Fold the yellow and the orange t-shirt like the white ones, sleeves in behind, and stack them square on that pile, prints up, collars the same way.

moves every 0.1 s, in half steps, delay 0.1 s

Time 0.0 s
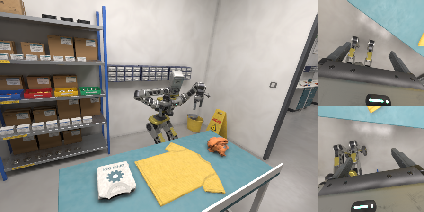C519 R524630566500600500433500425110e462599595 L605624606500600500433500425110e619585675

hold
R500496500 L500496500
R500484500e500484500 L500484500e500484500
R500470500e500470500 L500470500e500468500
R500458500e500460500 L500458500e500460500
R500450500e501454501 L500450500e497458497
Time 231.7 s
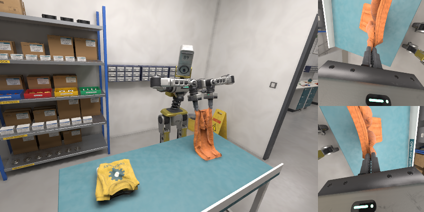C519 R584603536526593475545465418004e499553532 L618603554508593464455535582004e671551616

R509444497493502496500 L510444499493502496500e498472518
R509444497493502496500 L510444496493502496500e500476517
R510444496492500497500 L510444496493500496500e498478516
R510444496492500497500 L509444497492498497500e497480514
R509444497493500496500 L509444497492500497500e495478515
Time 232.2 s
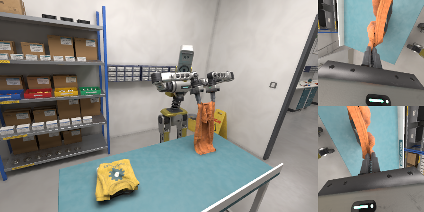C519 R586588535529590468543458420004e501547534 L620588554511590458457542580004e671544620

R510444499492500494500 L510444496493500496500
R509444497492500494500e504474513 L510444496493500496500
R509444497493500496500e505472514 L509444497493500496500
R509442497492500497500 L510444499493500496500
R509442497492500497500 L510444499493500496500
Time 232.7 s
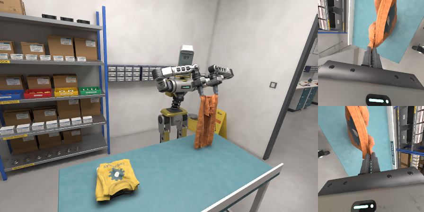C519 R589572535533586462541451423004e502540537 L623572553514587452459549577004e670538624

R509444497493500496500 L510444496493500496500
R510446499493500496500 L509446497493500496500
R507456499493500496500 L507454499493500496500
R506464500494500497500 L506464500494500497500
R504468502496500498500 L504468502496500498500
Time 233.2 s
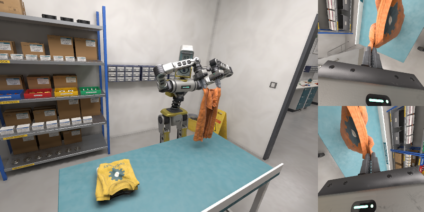C519 R591558534536583457539444427004e505535540 L625558553517583447461555573004e668534627

R504468502496500498500 L504468502496500498500
R504468502494500497500e503482511 L503468503494500497500e494484511
R504468502494500497500 L503468503
R503468503494500497500 L504468504497500497500
R504468502 L504470502496500498500
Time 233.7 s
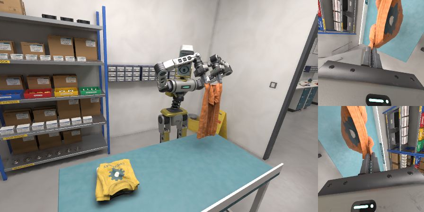C519 R592549535537580453538441429004e506531542 L626549553519580444462559571004e666531629

R504468502496500498500 L504468502494500497500
R503470503496500498500 L504470502
R501482501 L501482501
R500496500499500499500
L501500499499500499500
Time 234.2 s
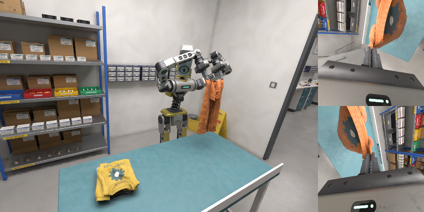C519 R593543535538578451537438431004e508528544 L627543554520579442463561570004e665529630

R500500500
hold
hold
hold
hold
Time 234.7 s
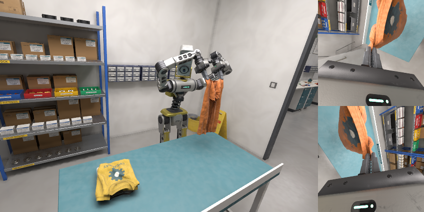C519 R593543535539578451537438431004e508528544 L627543553520578441463562569004e665529630

hold
hold
hold
hold
hold
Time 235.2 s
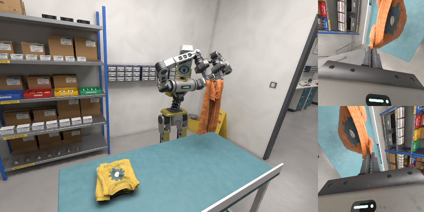C519 R593543535539578451537438431004e508528544 L627543553520578441463562569004e665529630

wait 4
B500500496
B500500491
B500500484
B500500477
R499500499 L497500500 B500500471
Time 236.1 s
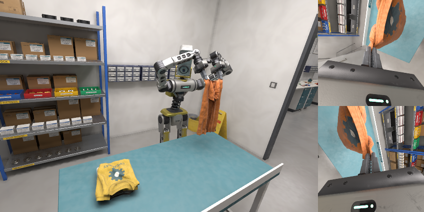C519 R589543534537578450535438429004e505528546 L624543551518578440466562571004e665529627

B500500465
R499500499500502500500 B500500458
B500500453
B500500448
B500500443
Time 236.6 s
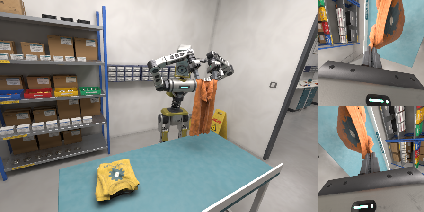C519 R570543530527578444521438424004e489528557 L607543541508578438479562576004e661529607

R497500500 B500500437
B500500433
B500500430
B500500427
L500500500 B500500423
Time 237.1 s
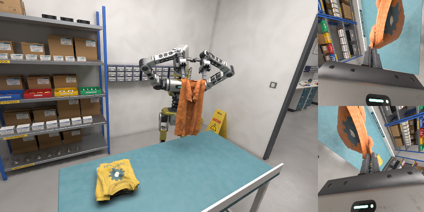C519 R545543530514578439503438421004e474528573 L583543532493578438497562578004e652529587

B500500421
R499498501 L497498500 B500500419
B500500418
B500500417
B500500416
